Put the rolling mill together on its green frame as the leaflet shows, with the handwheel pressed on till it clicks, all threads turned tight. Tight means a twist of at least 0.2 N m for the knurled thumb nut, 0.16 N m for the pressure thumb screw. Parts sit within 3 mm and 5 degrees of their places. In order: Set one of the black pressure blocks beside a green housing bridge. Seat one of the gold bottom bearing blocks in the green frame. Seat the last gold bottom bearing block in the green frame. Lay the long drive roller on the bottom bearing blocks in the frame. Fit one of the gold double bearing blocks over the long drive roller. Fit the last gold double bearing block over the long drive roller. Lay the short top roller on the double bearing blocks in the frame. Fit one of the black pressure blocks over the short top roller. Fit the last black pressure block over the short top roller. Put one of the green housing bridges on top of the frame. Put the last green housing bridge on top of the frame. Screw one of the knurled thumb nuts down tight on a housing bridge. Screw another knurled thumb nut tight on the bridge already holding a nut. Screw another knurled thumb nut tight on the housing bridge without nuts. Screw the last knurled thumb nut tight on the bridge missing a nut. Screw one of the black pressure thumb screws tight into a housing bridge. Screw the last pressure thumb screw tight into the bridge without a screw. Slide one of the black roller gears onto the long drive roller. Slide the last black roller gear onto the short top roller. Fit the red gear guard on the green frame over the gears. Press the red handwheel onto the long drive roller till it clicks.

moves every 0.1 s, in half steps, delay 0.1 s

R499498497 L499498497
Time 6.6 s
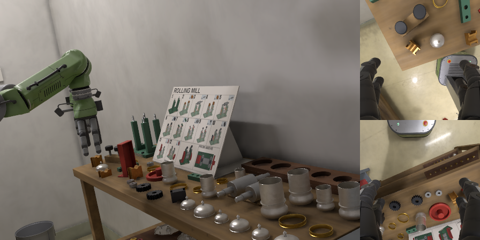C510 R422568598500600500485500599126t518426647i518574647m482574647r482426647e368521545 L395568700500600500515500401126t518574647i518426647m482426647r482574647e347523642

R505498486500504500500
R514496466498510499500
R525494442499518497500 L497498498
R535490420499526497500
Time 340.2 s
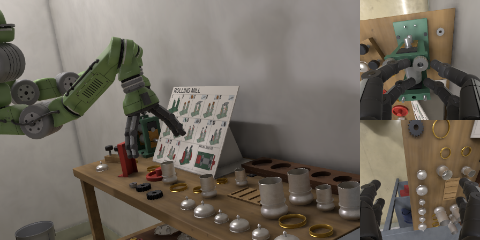C510 R475564550520598495585485551126t518426647i518574647m482574647r482426647e396538571 L453565733504599491590500544035t518526646i518475646m482482646r482517646e386523700

L507500512500388500500t500497500
L505498513501384498500t500498500
L500498514501384498500
L497498515500386500500
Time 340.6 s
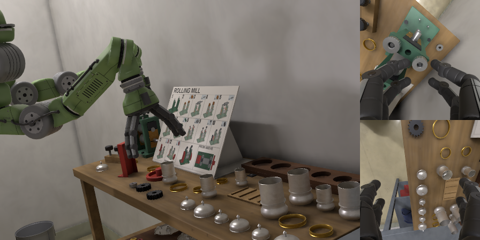C510 R475564550520598495585485551126t518426647i518574647m482574647r482426647e396538571 L455565735510599497531500595033t518525646i518476646m482476647r482523646e384522699

L495498514500384500500
L493498514500384500500
L489498512500384500500
L486498510500384500500
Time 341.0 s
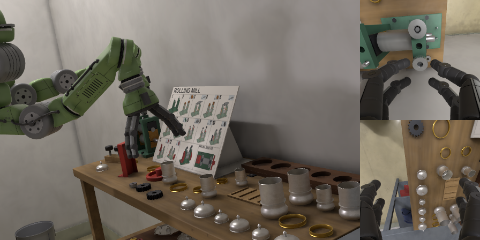C510 R475564550520598495585485551126t518426647i518574647m482574647r482426647e396538571 L455565739509599505448500585033t518524646i518476646m482476647r482523646e384519698

L483498508500384500500
L482498505500384500500
L482498502500384500500
L481498499502384501500
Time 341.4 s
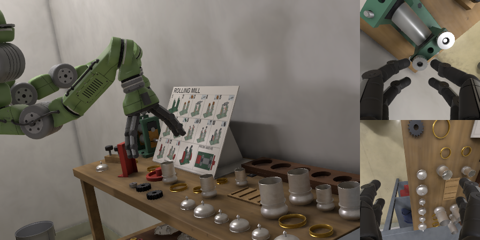C510 R475564550520598495585485551126t518426647i518574647m482574647r482426647e396538571 L452565741501600510401500515033t518524646i518476646m482476647r482523646e384513697

L482498495502386501500
L482498490501386498500
L487498491501404498500
L490498493500426500500i500501500m500502500r500499500
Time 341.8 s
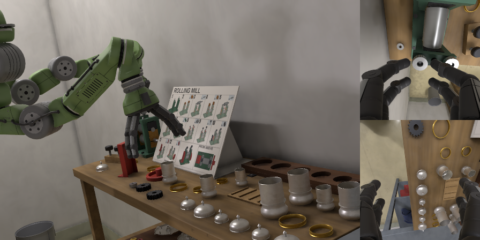C510 R475564550520598495585485551126t518426647i518574647m482574647r482426647e396538571 L448565740493599508424500435033t518524646i518476646m482476647r482523646e385507697

L493500495500458500500t500496500i500505500m500505500r500495500
hold
L497502498t500496500i500505500m500505500r500495500
Lt500496500i500505500m500505500r500495500
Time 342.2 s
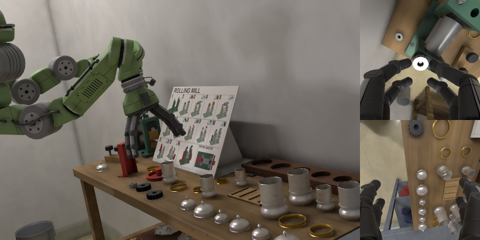C510 R475564550520598495585485551126t518426647i518574647m482574647r482426647e396538571 L447566739491599505451500413026t518521646i518479647m482480647r482520646e385506698

L497502501t500496500i500505500m500505500r500495500
L497500501t500496500i500499500m500505500r500495500
L496500499500502500500t500501500i500499500m500505500r500495500
Lm500505500r500495500
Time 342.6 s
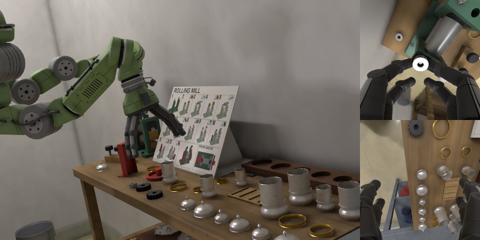C510 R475564550520598495585485551126t518426647i518574647m482574647r482426647e396538571 L447566739491599505450500413021t518519647i518482647m482485647r482515646e385507698

L497500501m500505500r500495500
Lm500505500r500495500
L497498501500502500500m500505500r500495500
Li500501500m500503500r500497500
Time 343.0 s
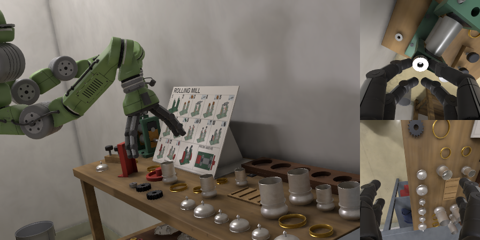C510 R475564550520598495585485551126t518426647i518574647m482574647r482426647e396538571 L447566739491599506450500414023t518520646i518481647m482491647r482509647e385507697

Lt500488496i500518493m500516492r500485492
Lt500475489i500536481m500533478r500468478
Lt500465479i500547466m500544461r500456462
Lt500466480i500546467m500543463r500458464
